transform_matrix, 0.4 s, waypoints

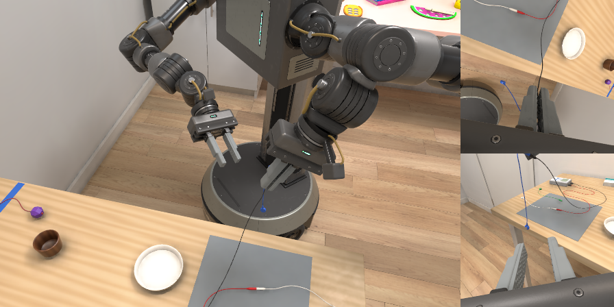R 393 333 103, 8 94 -34, 99 -2 17, 30. L 405 494 191, 43 -19 -88, 74 -49 46, 4. Camera 690 799 682, -38 -59 -71, -85 53 2
right matrix: -0.146 0.986 0.081 0.393 0.352 -0.024 0.935 0.333 0.924 0.165 -0.344 0.103; gripper: 0.030
left matrix: 0.517 0.741 0.429 0.405 0.853 -0.486 -0.191 0.494 0.067 0.464 -0.883 0.191; gripper: 0.004

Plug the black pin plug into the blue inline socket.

right matrix: -0.146 0.986 0.080 0.394 0.350 -0.025 0.936 0.329 0.925 0.164 -0.342 0.104
left matrix: 0.784 0.404 0.472 0.411 0.542 -0.816 -0.201 0.534 0.304 0.413 -0.859 0.198; gripper: 0.000
